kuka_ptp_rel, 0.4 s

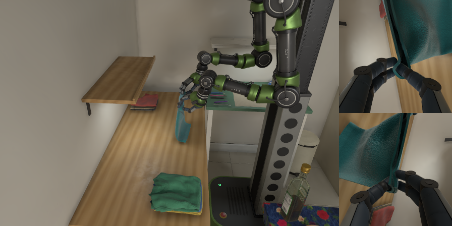R joints -12 -20 119 6 -85 -23, 442 -89 247, 67 47 -58, 47 33 82, 0, tips 0 -9 146, 12 8 147, -12 7 147. L joints -17 -20 119 3 -84 -11, 444 79 247, 72 -39 -57, -50 28 -82, 0, tips 0 9 146, 12 -5 147, -12 -5 148. Torso joints 843. Base. Camera 398 1243 891, 8 -86 -51, -100 -9 -1

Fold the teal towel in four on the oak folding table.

R: PTP_REL {A1 0.05, A2 0.54, A3 1.36, A4 0.17, A5 -2.22, A6 0.61}
L: PTP_REL {A1 0.36, A2 0.64, A3 1.28, A4 0.08, A5 -2.20, A6 -0.54}
